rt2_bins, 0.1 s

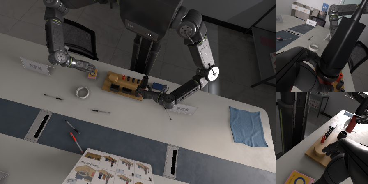R 340 -260 164, -35 -12 -93, -33 94 0, 81, tips 13 -10 103, 18 89 104, 3 90 105, -11 90 102, -24 88 86. L 298 140 190, -63 -57 -53, -67 74 1, 38, tips 12 -13 104, 20 -63 105, 5 -64 105, -8 -36 47, -18 -35 43. Base. Camera 679 180 935, -41 -6 -91, -44 89 14

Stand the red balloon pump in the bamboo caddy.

0 128 128 128 128 128 128 0 128 128 128 128 128 128 128 128 128 128 128 128 128 128 128 127 125 127 127 130 129 181 128 128 128 128 128 128 128 128 128 128 128 128 128 128 128 128 128 128
